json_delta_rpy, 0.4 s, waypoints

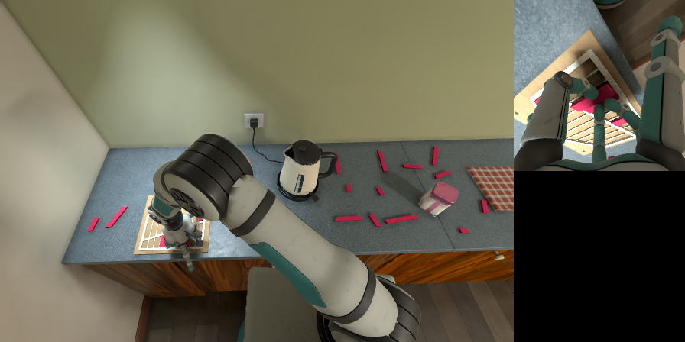R 324 473 28, 2 0 -100, -9 100 0, 17, tips 0 -17 133, 107 -35 135, 9 13 133, -10 13 133, -109 -36 133. Base. Camera 14 195 905, 59 3 -81, 6 -100 0

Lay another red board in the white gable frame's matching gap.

{"arm": {"position": {"x": -0.2, "y": 0.6, "z": -5.3}, "rotation": {"roll": 0.0, "pitch": 0.0, "yaw": -0.5}, "grip": 0.10, "thumb": {"thumb_x": 0.0, "thumb_y": 1.3, "thumb_z": -0.8}, "index": {"index_x": 3.0, "index_y": -0.8, "index_z": -2.7}, "middle": {"middle_x": 0.5, "middle_y": -1.0, "middle_z": -0.3}, "ring": {"ring_x": -0.2, "ring_y": -0.8, "ring_z": -0.8}, "little": {"little_x": 0.2, "little_y": 0.0, "little_z": 0.3}}, "base": {"forward": -0.1, "left": 0.2, "turn_left": 0.0}}
